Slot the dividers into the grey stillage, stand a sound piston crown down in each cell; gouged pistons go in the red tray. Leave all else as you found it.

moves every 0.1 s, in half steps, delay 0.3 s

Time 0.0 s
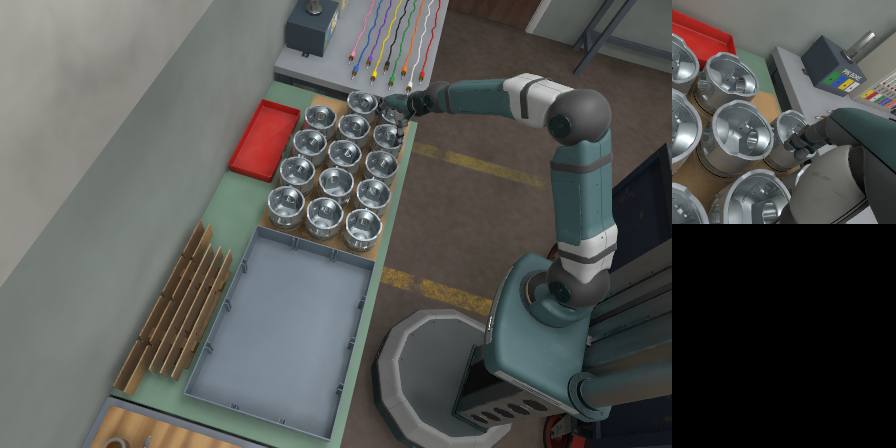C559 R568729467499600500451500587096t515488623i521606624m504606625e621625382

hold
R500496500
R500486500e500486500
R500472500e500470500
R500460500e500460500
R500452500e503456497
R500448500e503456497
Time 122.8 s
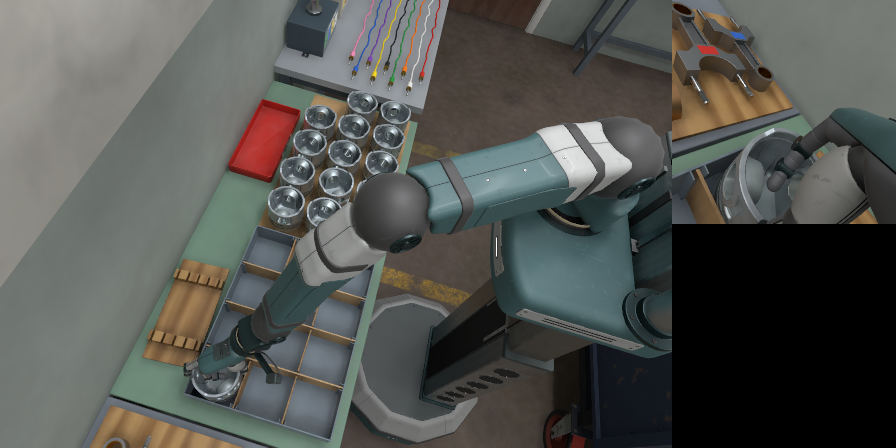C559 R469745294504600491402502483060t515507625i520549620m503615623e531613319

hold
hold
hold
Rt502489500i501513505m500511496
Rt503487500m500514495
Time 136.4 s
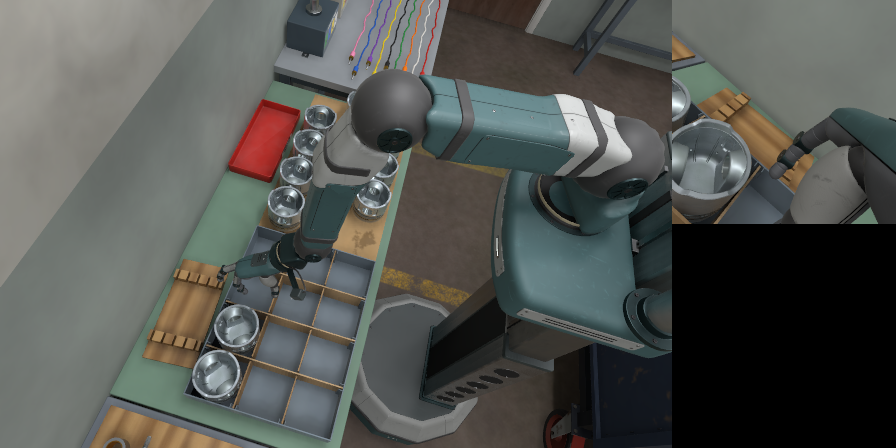C559 R482732341498599488401500517081t515499624i521565625m504625621e528594344

R538500633512514495500
R538500633512514495500
R537502632510514493500
R534508623510514493500
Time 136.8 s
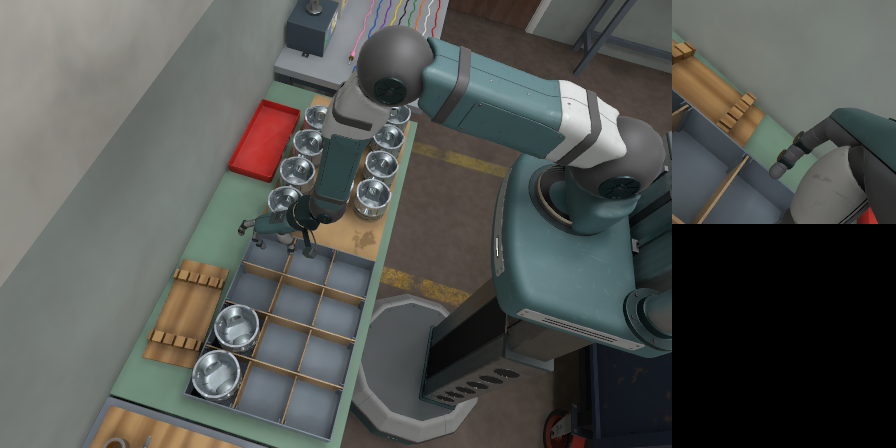C559 R490732370500600497404501527081t515499624i521565625m504625621e530592362

R532514609509512495500
R522520575506508497500
R511522542501506499500
R505516517
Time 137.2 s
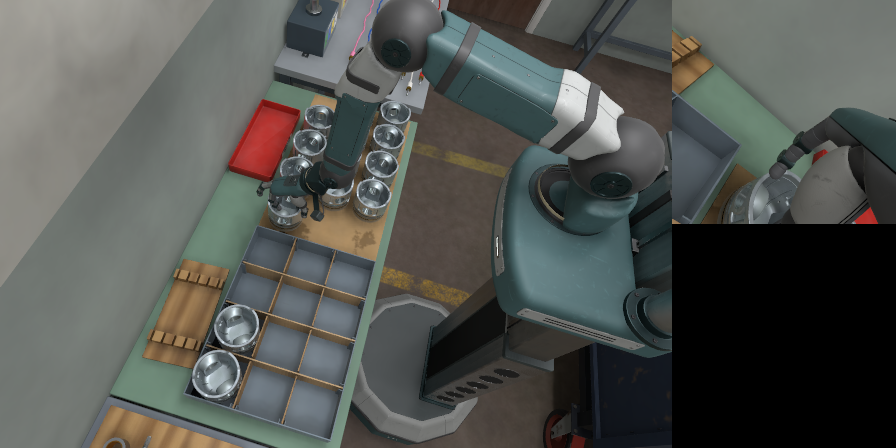C559 R498734397504600504407502537081t515499624i521565625m504625621e536593380

hold
hold
hold
R501500501
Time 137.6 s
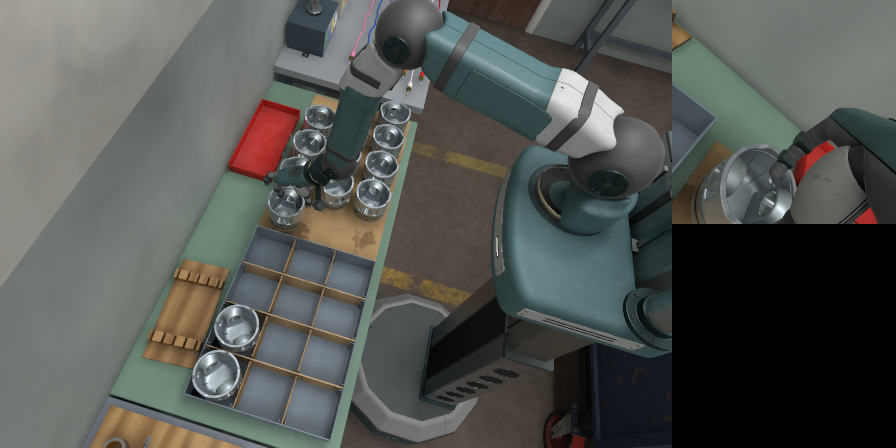C559 R500737405505600505409503540081t515499624i521565625m504625621e539597386

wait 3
R500522500
R500546500
R499554499
R499550499
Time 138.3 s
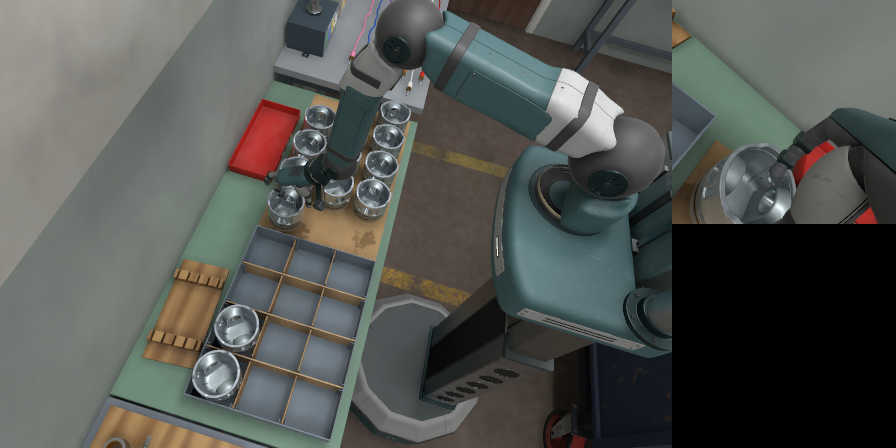C559 R500738405505600505409503541081t515499624i521565625m504625621e539597386

R500530500501500501500
hold
hold
hold
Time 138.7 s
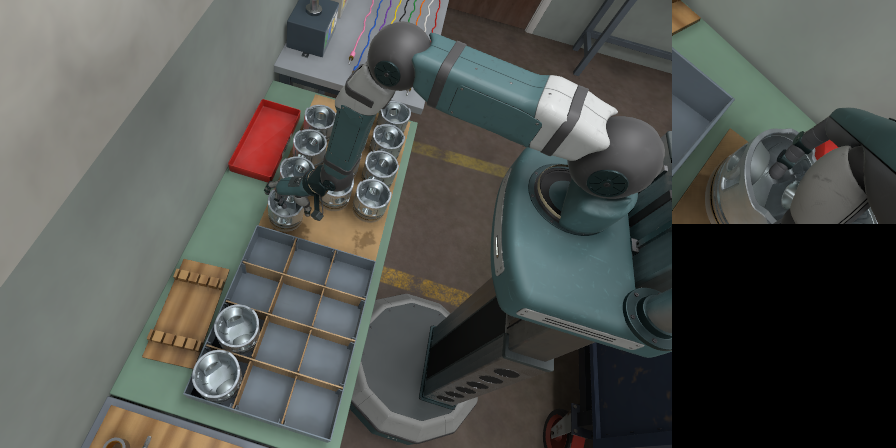C559 R500749405505600505409503540081t515499624i521565625m504625621e538607387

R500500500
hold
Rt500513500i500505500m500469504
hold
Rt500512500m500488502
Rt500507500i500495499
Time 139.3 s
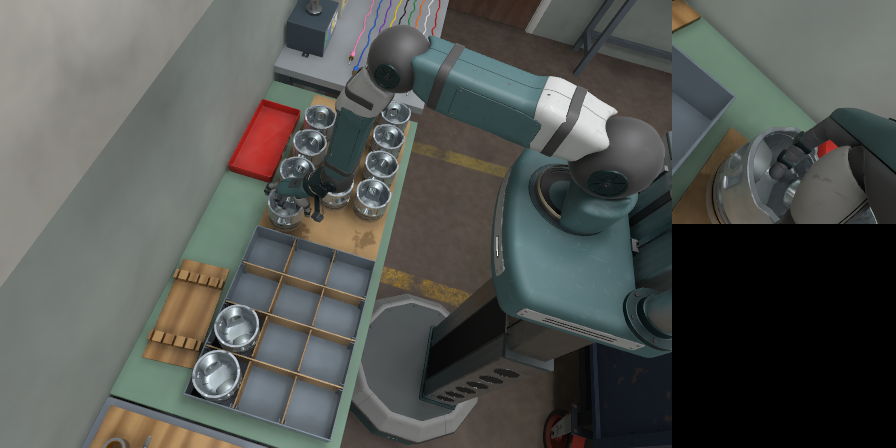C559 R500749405505600505409502540080t515499624i521565625m504624622e538609387

Rt500519500i499487497m501491502
Rt501528498i499482495m501485502
Rt501530497i499485495m501483502
Rt501529497m501481503
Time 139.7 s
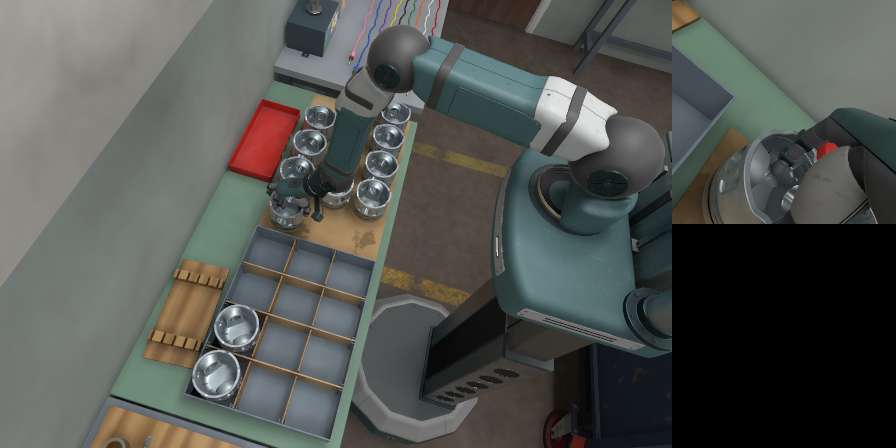C559 R500749405505600505409502540071t515503624i521566625m504613624e538609387

Rm501480503
Ri500499500m501479503
hold
R496490501
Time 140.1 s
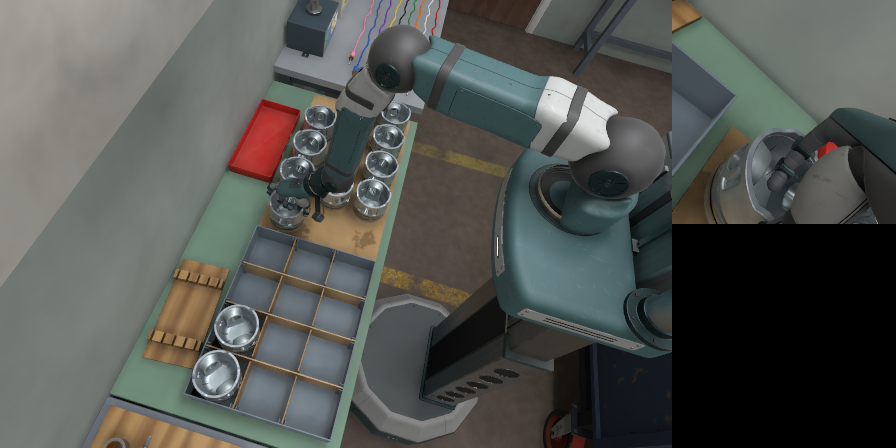C559 R501749405505600505409503540060t516507624i520549619m504615623e538609387

R496476501
R497448503
R499410501
R499390490501498501500t498526496
R500398470500494500500
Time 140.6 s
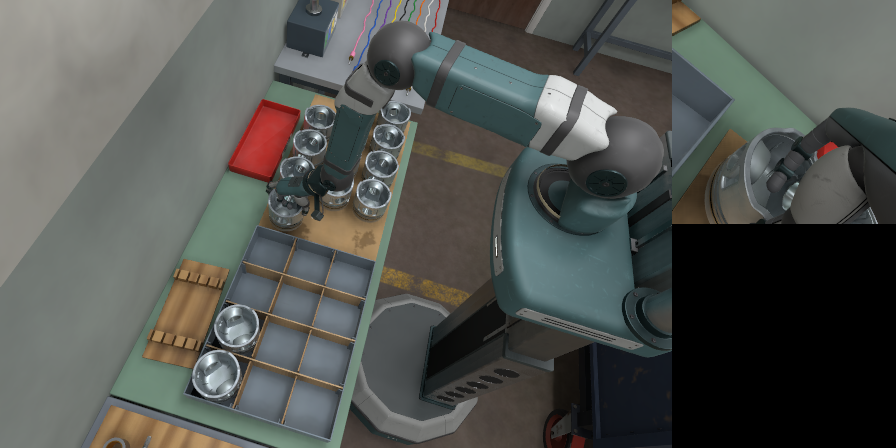C559 R500747405506600505409503540059t517508625i520549620m504616623e538607387

R499422439500488500500
R497444405500480500500t498525497m502476504
R496464377500472500500
R495482361500468500500
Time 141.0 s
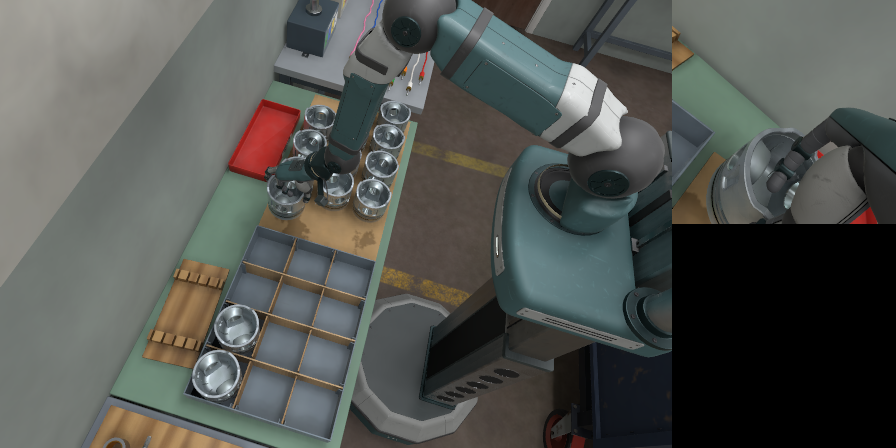C559 R500726400505600505407503537059t516508625i520549620m503616623e539588384

R495492355500466500500
R495496353499466501500
R494498351499466501500
R495498350499464501500
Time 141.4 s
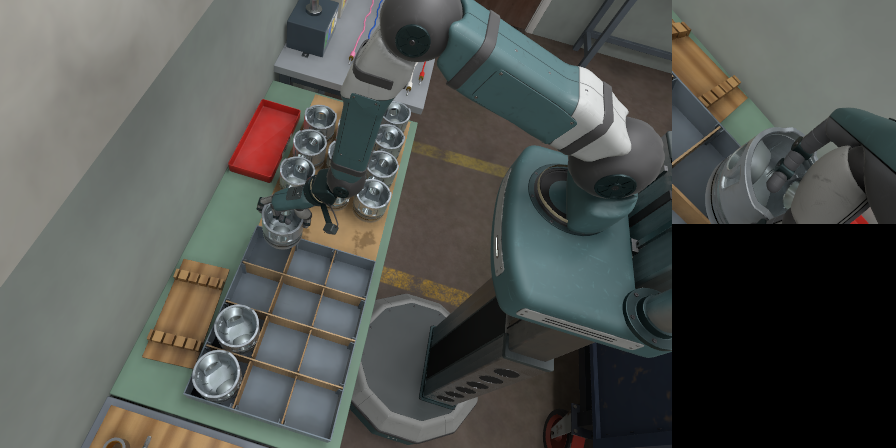C559 R499720374504600507401503517059t516508625i520549620m504616623e536579369

R495498350499464501500
R497498351499464501500
R497496351499464501500
R497496348499466501500
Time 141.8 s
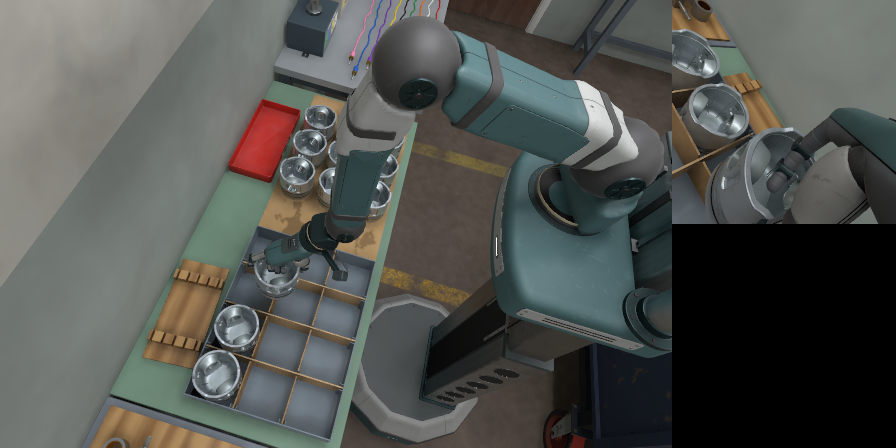C559 R498721342502600507401503490059t516508625i520549620m504616623e532579348

R497498351499468501500
R497502357499470501500
R497510384499476501500
R501522424499484501500
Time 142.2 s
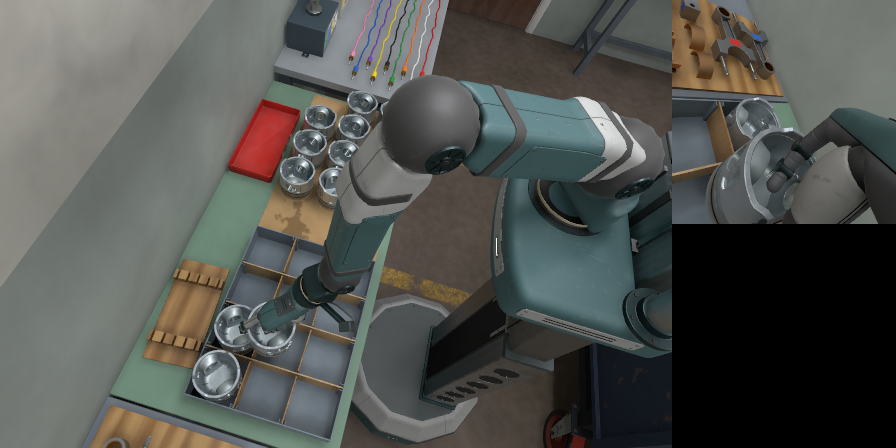C559 R497721311500600508407503464059t516508625i520549620m505616623e534580326

R500530459499492501500
R499532484
R499524496
hold
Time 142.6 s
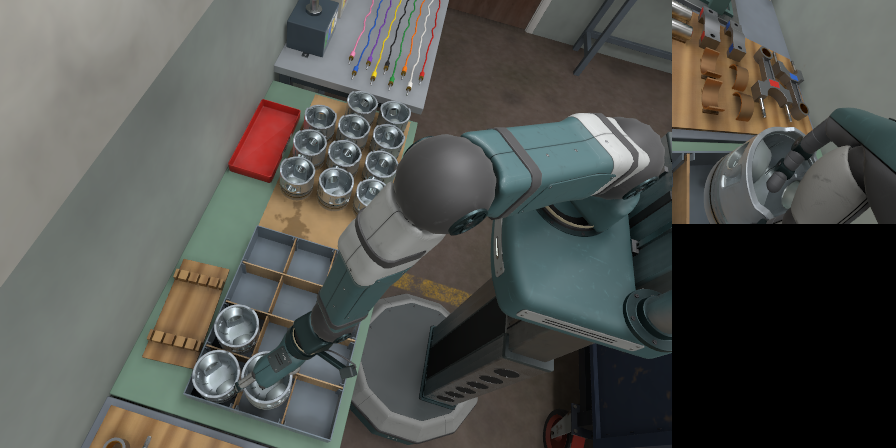C559 R497726289499600508413503450059t516508625i520549620m505616623e538585312

hold
hold
R501494501
R499496501
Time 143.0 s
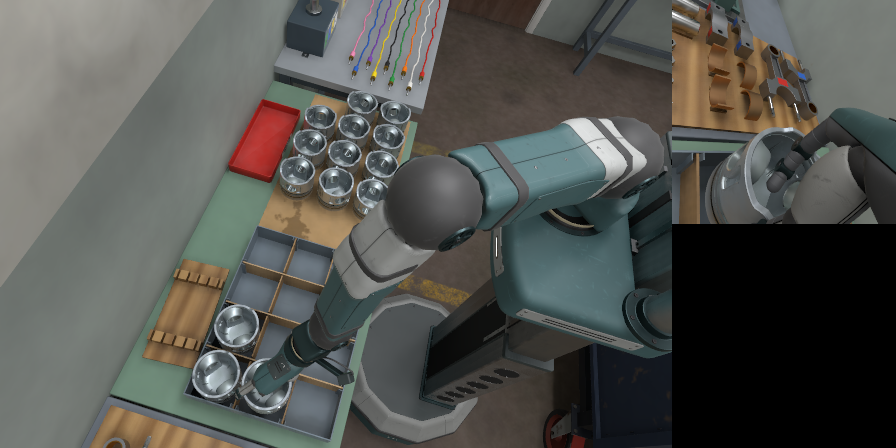C559 R497731288499600507414503450059t516508625i520549620m505616623e537591310

R496500498
R496504498
R500510500
R501518501
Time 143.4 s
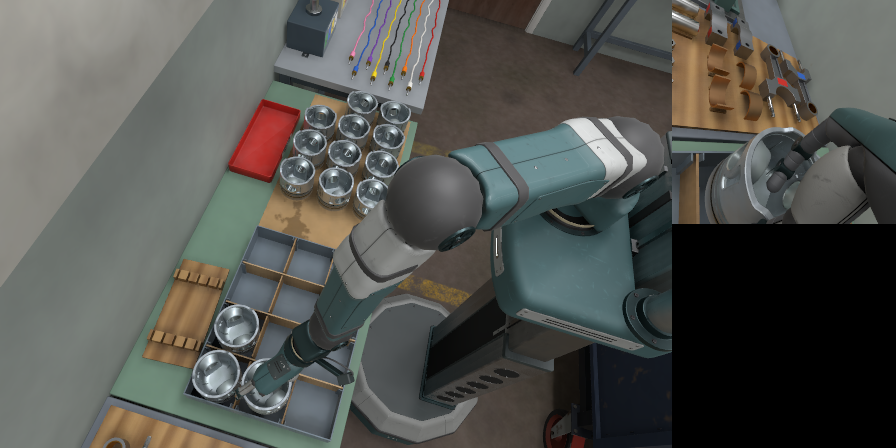C559 R496731288499600507413503450059t516508625i520549620m505616623e537591310

R499526501
R499538501
R500548500
R501548501
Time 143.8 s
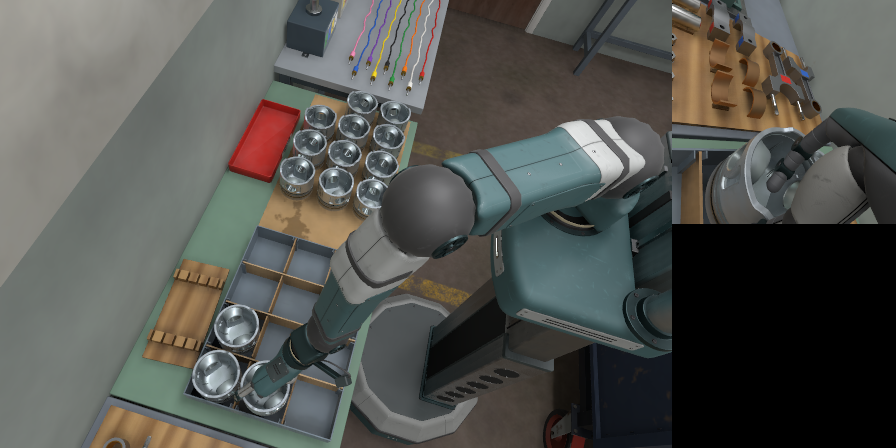C559 R496736288499600507414503450059t516508625i520549620m505616623e536595310

R501536501
R501518501
R501504501
hold
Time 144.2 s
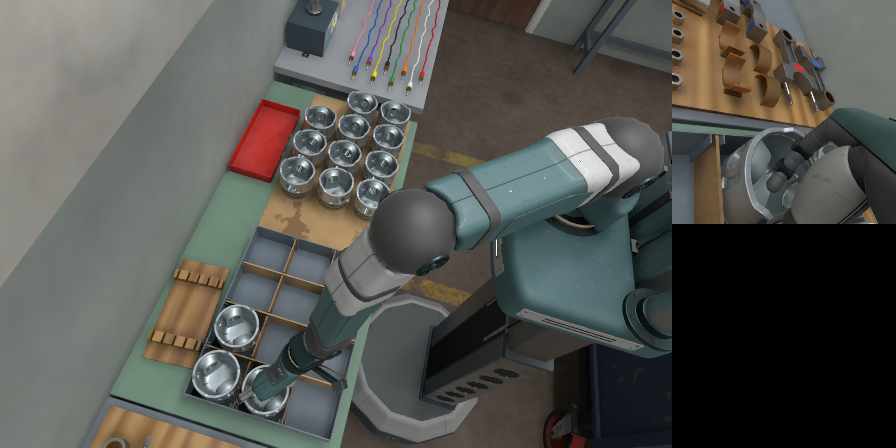C559 R496747288500600507413503450059t516508625i520549620m505616623e535606309

hold
Rt501487500i501513505m500510497
Rt502484499m500514494
Rt503481498i501513504m500514494
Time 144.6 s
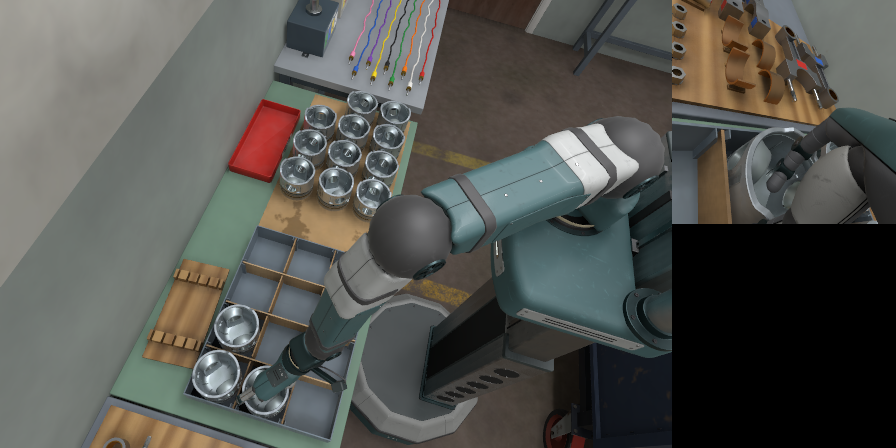C559 R496749288499600507413503450059t515508625i520549620m504616623e535609309

R501504501t500490498m500508497
Rt499502500m500499502
Rt498507501m500495503
Rt499507501m500495503
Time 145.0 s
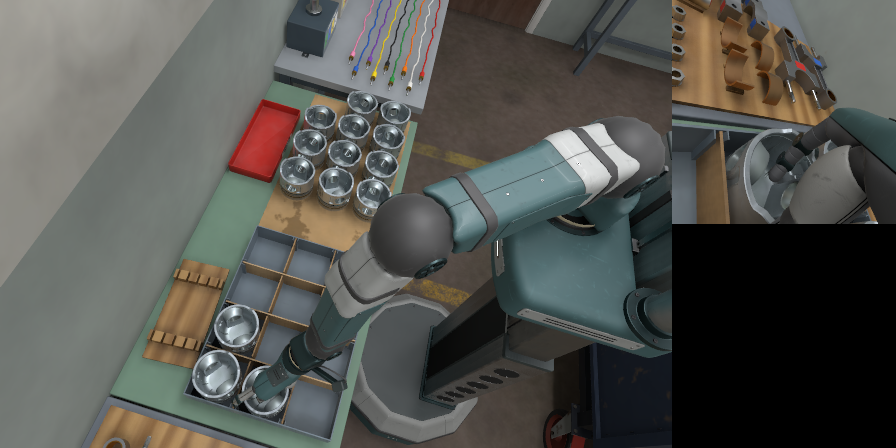C559 R496748288499600507413502450089t517492624i521562625m504630618e535608309

Rt499504500
hold
hold
hold
hold
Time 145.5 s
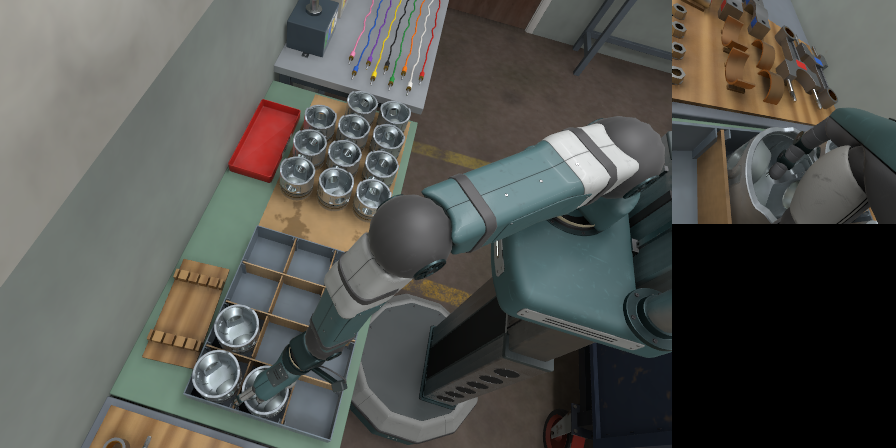C559 R496749288499600507413502450081t515499624i521564625m504626621e535609309

R500480500
R501458501
R505436509
R512424525500504500500
R529442558500510500500
R546472588500516500500
